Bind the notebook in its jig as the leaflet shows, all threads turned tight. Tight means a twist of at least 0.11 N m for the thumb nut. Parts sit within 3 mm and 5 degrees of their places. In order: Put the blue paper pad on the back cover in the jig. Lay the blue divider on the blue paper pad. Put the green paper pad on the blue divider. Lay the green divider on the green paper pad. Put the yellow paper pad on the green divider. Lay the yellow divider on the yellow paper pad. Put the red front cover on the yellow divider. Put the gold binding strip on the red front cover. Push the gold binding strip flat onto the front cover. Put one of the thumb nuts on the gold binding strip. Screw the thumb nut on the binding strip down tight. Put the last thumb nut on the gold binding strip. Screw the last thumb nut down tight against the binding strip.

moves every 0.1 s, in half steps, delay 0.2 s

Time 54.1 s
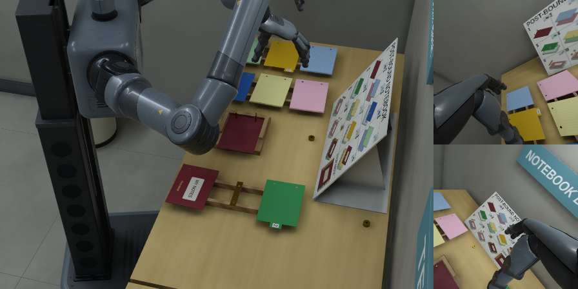C542 R531738594500600500600500505096t517487622i529606624m506607625r482607621e480732520 L541761698500600501400500495096t517513622i529394623m506393625r482393621e458762746

hold
Lt500501499i500498499
Lt500508497i501491496m500495498r500498499
Lt500515492i502484491m500490494r499492495
Lt500519488i502479485m500481487r498485490
Lt500517488i502483487m500481486r498483488
Lt500510492
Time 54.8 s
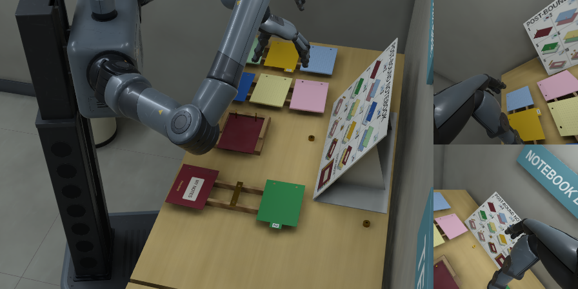C542 R531738594500600500600500505096t517487622i529606624m506607625r482607621e480732520 L541761698500600501400500495096t517520619i530388621m506389622r482390620e458762746

Lt500505495i501495494m500493494r499492494
Lr499494495
hold
Rt500499499i500502499
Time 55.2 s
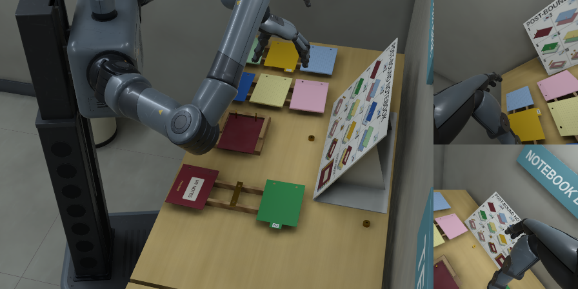C542 R531738594500600500600500505096t517487622i529606624m506607625r482607621e480732520 L541761698500600501400500495096t517536607i532371607m506369608r480373607e458762746

Rt500492497i501509496m500505498r500502499
Rt500484491i502517490m500512492r499509495
Rt500480488i503522484m500520486r498516490
Rt500484488m500515489r498517488
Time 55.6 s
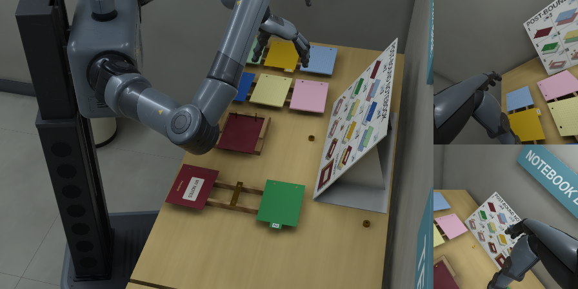C542 R531738594500600500600500505096t517486621i529607623m506608624r482607621e480732520 L541761698500600501400500495096t517537606i532370606m506369607r480369604e458762746

Rt500491492i501510490m500511491
Ri501504495m500506494r499507493
Rm500504496r499506495
hold
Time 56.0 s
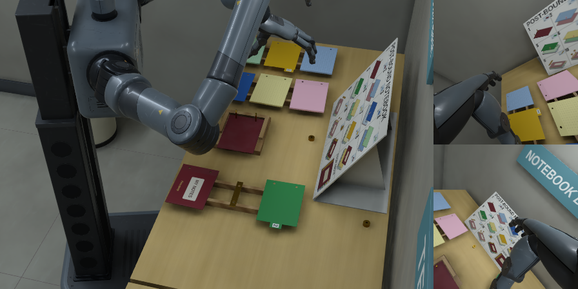C542 R531738594500600500600500505096t517464607i532629607m506628610r480626608e480732520 L541761698500600501400500495096t517537606i532370606m506369607r479369604e458762746

Rm500501500
hold
Re498496498 Le496496500
hold
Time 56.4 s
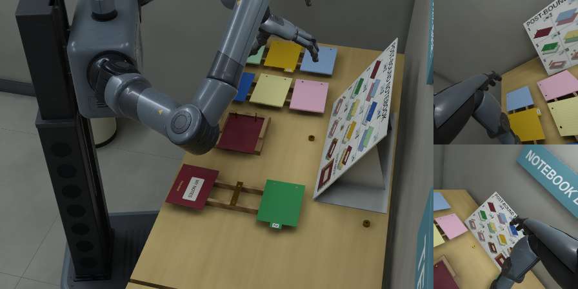C542 R531738594500600500600500505096t516464607i532630606m506631607r480631604e480732520 L541761698500600501400500495096t517537606i532370606m506369607r479369604e458762746

R500502500e496490494 Le492490502
Re494488494 L498502500e490488502
Re494486492 Le488486502
Re494486492 Le490486502
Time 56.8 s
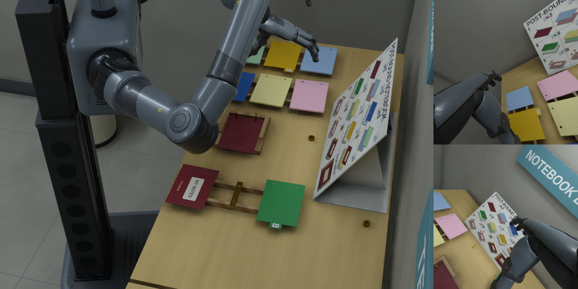C542 R532738594500600500600500505096t516464607i532630606m506631607r480631604e479731520 L541761698500600501400500495096t517537606i532370606m506369607r479369604e457761746

Re492482492 Le488484502
Re492480492 Le488482500
Re492478492 Le486480500
Re490478492 Le486478500
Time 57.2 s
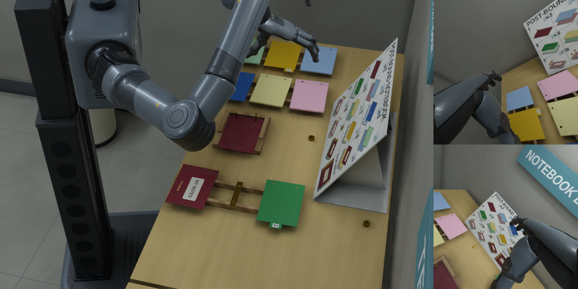C542 R531738594500600500600500505096t516464607i532630606m506631607r479631604e477726518 L541761698500600501400500495096t517537606i532370606m506369607r479369604e454756747

Re490476492 Le486476500
R500502500e490474492 Le484474501
Re490472492 L500502500e484474501
Re490472492 Le484474501
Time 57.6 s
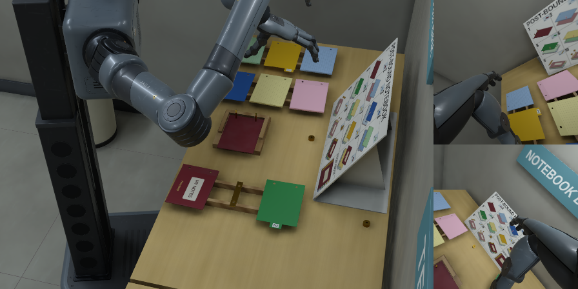C542 R531738594500600500600500505096t516464607i532630606m506631607r480631604e476722516 L541761698500600501400500495096t517537606i532370606m506369607r479369604e451752747

R500500500e490474492 Le486474500
Re492474494 Le486474498
Re492474494 Le486474498
R500500500e492472494 Le486474498
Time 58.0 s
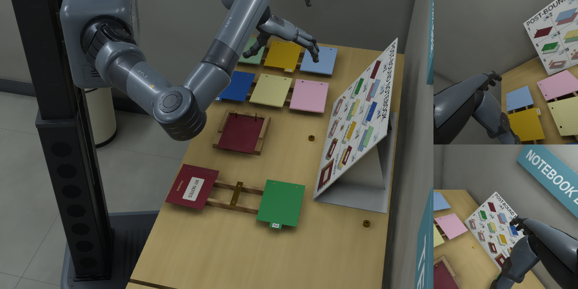C542 R531738594500600500600500505096t516464607i532630606m506631607r480631604e473715514 L541761698500600501400500495096t517537606i532370606m506369607r479369604e448745747

Re492472494 Le488474498
Re492474496 L498500500e488474498
R502500498e494474496 Le488474496
Re494472496 Le488472496
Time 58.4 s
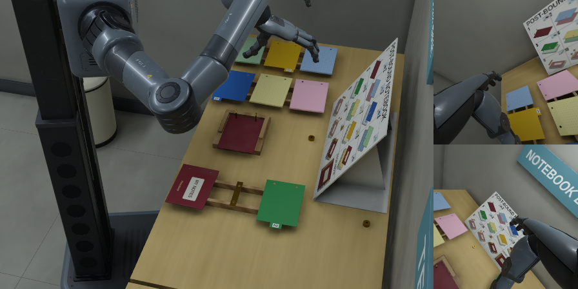C542 R531738594500600500600500505096t516464607i532630606m506631607r480631604e471709513 L541761698500600501400500495096t517537606i532370606m506369607r479369604e445739746

Re494472496 Le490472496
Re494474498 Le490474496
Re494474498 Le490474496
Re496474498 Le490472496
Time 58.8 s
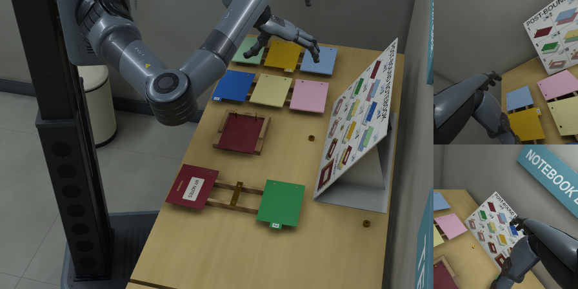C542 R532738594500600500600500505096t516464607i532630606m506631607r480631604e470703513 L541761698500600501400500495096t517537606i532370606m506369607r479369604e442733746

Re496474498 Le490474494
Re496476500 L500498498e492476494
Re498482500 Le494480496
Re498486500 Le496486498
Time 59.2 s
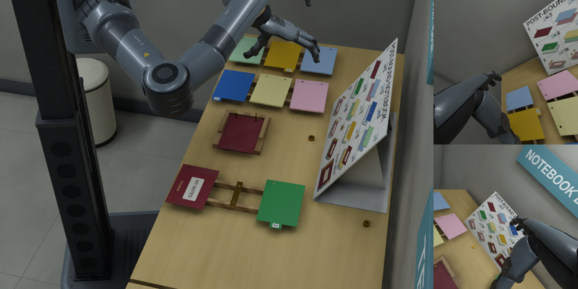C542 R531738594500600500600500505096t516464607i532630606m506631607r480631604e469699512 L541761698500600501400500495096t517537606i532370606m506369607r479369604e441728745

Re498488500 Le496488498
hold
R500498500e500492500 L498498500e496492498
Le498492498
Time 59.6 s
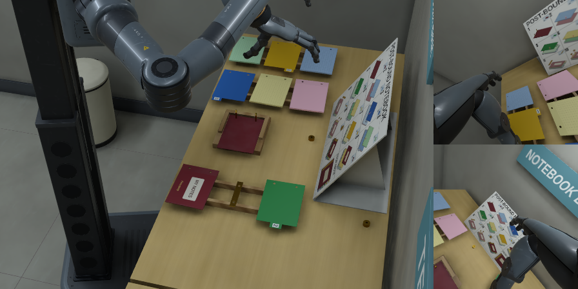C542 R531738594500600500600500505096t516464607i532630606m506631607r479631604e469695512 L541761698500600501400500495096t517537606i532370606m506369607r479369604e440725744

hold
hold
hold
hold
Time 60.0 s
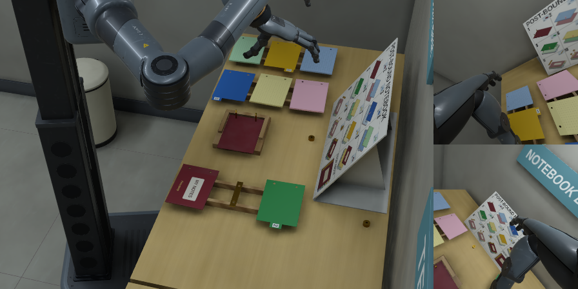C542 R531738594500600500600500505096t516464607i532630606m506631607r480631604e468694512 L541761698500600501400500495096t517537606i532370606m506369607r479369604e439724744

R498500502
R494502508504500502500
R487506520512500508500
R479508533522500513500
R472510545531500517500e492530500
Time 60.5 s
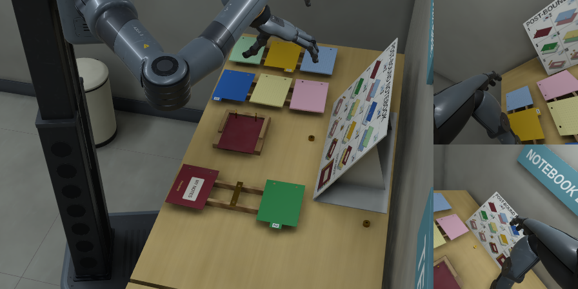C542 R531739596499600503600501505096t516464607i532630606m506631607r480631604e469694512 L541761698500600501400500495096t517537606i532370606m506369607r479369604e439724744

R466508557541500523500e490540504
R462502567549502526500e486546502
R458490572557506532500e482552507
R461474573565510536500
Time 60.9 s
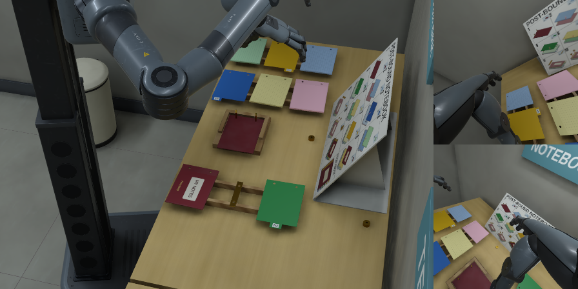C542 R522740610481592533598517507096t517463607i532630606m506631607r479631604e467703513 L541761698500600501400500495096t517537606i532370606m506369607r479369604e439724744

R468456567576516541500
R482440555582522545500 L500500500
R501424534588530551500
R526412503594538555500
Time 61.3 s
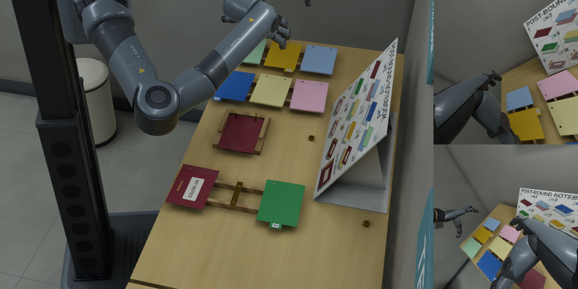C542 R515732625466560573592538512096t517463607i532630606m506631607r479631604e462712514 L541761698500600501400500495096t517537606i532370606m506369607r479369604e439724744

R551410468598548561500e425572519
R566414436602552568500e423560521
R569416418609550580500e429552523
R561420414615542594500e441542522
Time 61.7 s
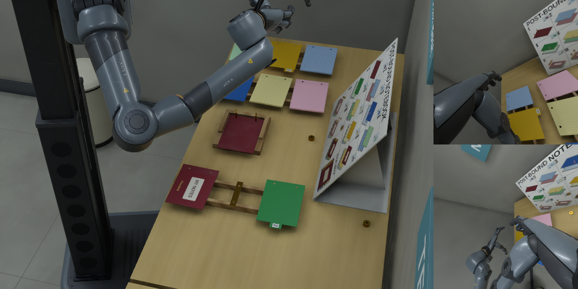C542 R523710623485483597574563523096t517463607i532630606m506631607r479631604e449728518 L541761698500600501400500495096t517537606i532370606m506369607r479369604e439724744

R547434426616528602500e457530520
R536456441614514602500e467522519
R528482451612506600500e473520517
R523510459610500602500
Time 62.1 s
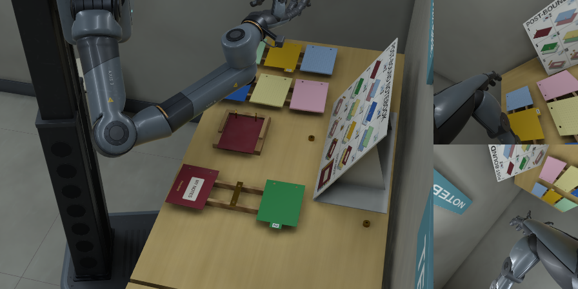C542 R539691602553426542528562573096t517463607i532630606m506631608r479631604e435737522 L541761698500600501400500495096t517537606i532370606m506369607r479369604e440723744

R519536465610498602500
R515562467608500604500
R509592466608506608500
R501622462604514610500e459520525
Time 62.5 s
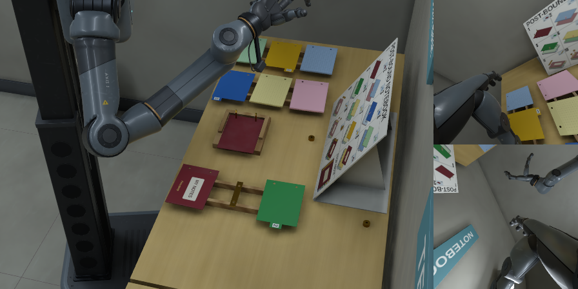C542 R545698593594465498503504600096t517463607i532630606m506631608r479631604e431740525 L541761698500600501400500495096t517537606i532370606m506369607r479369604e440724744

R489642458594522607500
R471650459584528603500
R453646466573530597500
R439632478565530590500e451514536
